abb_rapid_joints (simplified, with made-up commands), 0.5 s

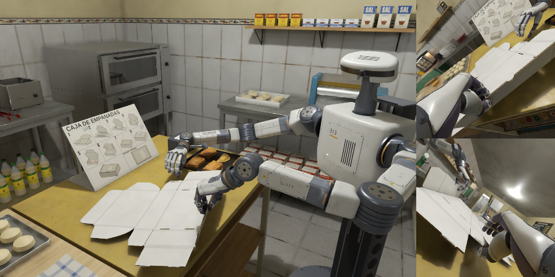R joints 45 54 -35 57 143 -63 -88, 656 -376 937, 42 57 -71, 41 57 71, 36, tips 15 21 124, 21 73 125, 4 72 125, -12 73 122, -27 75 109. L joints 88 23 -83 78 79 -52 14, 673 -9 1003, 9 -11 -99, -72 68 -14, 0, tips 17 -40 124, 22 -53 125, 5 -51 124, -13 -49 121, -27 -51 110. Torso joints 655. Base. Camera 998 719 1568, -38 -84 -38, -91 41 1
T_ROB_R: MoveAbsJ [45.0,53.5,-35.4,57.2,142.5,-62.8,-87.5], v10, fine, tool0;
T_ROB_R: g_MoveTo 36.1;
T_ROB_R: Set_thumb [14.8,21.4,124.2];
T_ROB_R: Set_index [20.9,72.7,125.3];
T_ROB_R: Set_middle [4.2,72.2,125.3];
T_ROB_R: Set_ring [-12.4,72.8,121.7];
T_ROB_R: Set_little [-27.3,75.3,109.3];
T_ROB_L: MoveAbsJ [88.3,23.2,-82.7,77.8,78.5,-52.0,13.6], v10, fine, tool0;
T_ROB_L: g_MoveTo 0.0;
T_ROB_L: Set_thumb [17.2,-39.8,123.8];
T_ROB_L: Set_index [22.2,-52.6,125.4];
T_ROB_L: Set_middle [4.8,-51.4,123.7];
T_ROB_L: Set_ring [-12.7,-48.8,121.4];
T_ROB_L: Set_little [-27.1,-51.2,109.6];
Set_torso [655.1];
Set_base [0.0,0.0,0.0];

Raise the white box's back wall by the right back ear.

T_ROB_R: MoveAbsJ [44.9,48.3,-35.9,57.5,139.3,-57.2,-87.5], v150, fine, tool0;
T_ROB_R: g_MoveTo 36.2;
T_ROB_R: Set_thumb [14.4,21.1,124.4];
T_ROB_R: Set_index [20.9,72.5,124.9];
T_ROB_R: Set_middle [4.1,71.9,124.8];
T_ROB_R: Set_little [-27.2,75.2,109.3];
T_ROB_L: MoveAbsJ [87.0,24.5,-82.9,79.9,76.7,-50.1,14.8], v30, fine, tool0;
T_ROB_L: Set_thumb [16.0,-64.1,112.4];
T_ROB_L: Set_index [19.1,-36.6,117.7];
T_ROB_L: Set_middle [4.2,-47.9,122.2];
T_ROB_L: Set_ring [-11.7,-44.0,119.3];
T_ROB_L: Set_little [-27.0,-51.2,109.6];
